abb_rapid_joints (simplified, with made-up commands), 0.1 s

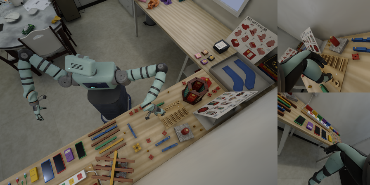R joints 48 147 -73 136 -63 12 172, 315 -459 954, 0 0 -100, 100 0 0, 81, tips 13 -10 103, 18 89 104, 3 90 105. L joints 90 118 -86 130 110 -118 163, 348 506 973, 0 2 -100, 1 -100 -2, 28, tips 13 -19 104, 18 -60 105, 3 -59 105. Torso joints 194. Base. Camera 684 387 2052, -44 -3 -90, 1 100 -4
T_ROB_R: MoveAbsJ [47.7,146.6,-73.4,136.5,-62.7,12.4,171.6], v10, fine, tool0;
T_ROB_R: g_MoveTo 80.6;
T_ROB_R: Set_thumb [12.6,-10.3,103.3];
T_ROB_R: Set_index [17.8,89.0,104.3];
T_ROB_R: Set_middle [3.4,89.6,105.3];
T_ROB_L: MoveAbsJ [90.1,117.6,-85.6,129.9,110.1,-118.4,163.1], v10, fine, tool0;
T_ROB_L: g_MoveTo 28.0;
T_ROB_L: Set_thumb [12.6,-19.0,104.3];
T_ROB_L: Set_index [17.7,-59.7,104.9];
T_ROB_L: Set_middle [3.0,-59.3,105.2];
Set_torso [194.2];
Set_base [0.0,0.0,0.0];

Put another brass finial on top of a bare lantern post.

T_ROB_R: MoveAbsJ [47.9,146.7,-73.5,136.5,-62.7,12.5,171.6], v10, fine, tool0;
T_ROB_L: MoveAbsJ [89.0,111.8,-84.7,133.7,106.2,-115.9,163.0], v300, fine, tool0;
T_ROB_L: g_MoveTo 27.8;
T_ROB_L: Set_thumb [12.8,-19.4,104.3];
T_ROB_L: Set_index [17.7,-59.3,104.9];
T_ROB_L: Set_middle [3.0,-59.0,104.5];
